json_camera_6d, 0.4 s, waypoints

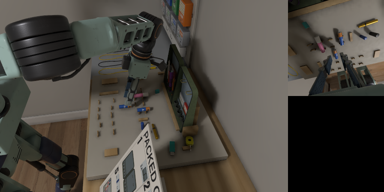R -59 3 790, -26 74 62, 15 67 -73, 34. Base. Camera 618, -4 -73 -68
{"arm": {"position": [-0.059, 0.003, 0.790], "rotation": [0.953, 0.097, 0.286, 0.152, 0.665, -0.731], "gripper": 0.034}, "base": [0.000, 0.000, 0.000]}

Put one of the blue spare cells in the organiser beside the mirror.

{"arm": {"position": [-0.057, 0.024, 0.811], "rotation": [0.956, 0.109, 0.272, 0.135, 0.661, -0.738], "gripper": 0.034}, "base": [0.000, 0.000, 0.000]}
